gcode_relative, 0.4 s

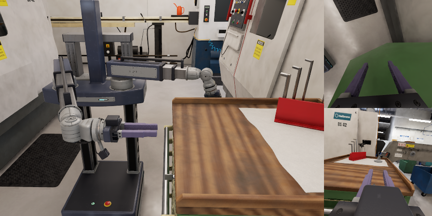R 783 401 1136, 1 100 1, 100 -1 1, 30. L 188 724 911, 7 33 -94, 28 90 34, 59. Camera 1397 443 1472, -92 -2 -40, -2 100 0

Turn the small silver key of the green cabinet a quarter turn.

T1 G91 G1 X0.4 Y-0.7 Z-22.4
T2 G91 G1 X0.2 Y-0.1 Z-21.6
